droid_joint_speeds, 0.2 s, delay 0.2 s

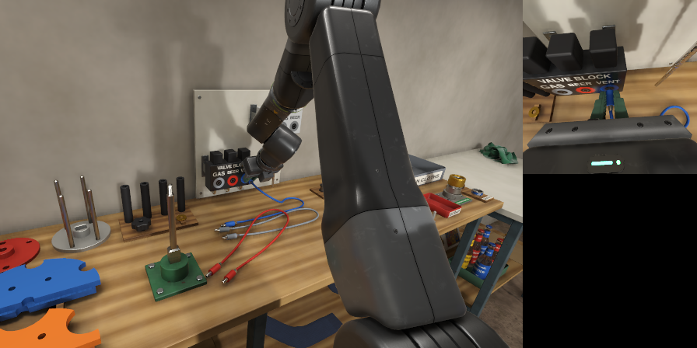R joints 11 48 75 41 17 -51, 737 -134 991, 70 7 -71, 9 -100 0, 13. Torso joints 520. Camera -16 212 1360, 82 -42 -39, -43 -90 7

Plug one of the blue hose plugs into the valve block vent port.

[-0.04, 0.09, -0.15, -0.20, 0.03, 0.23, 1.00, 0.000]
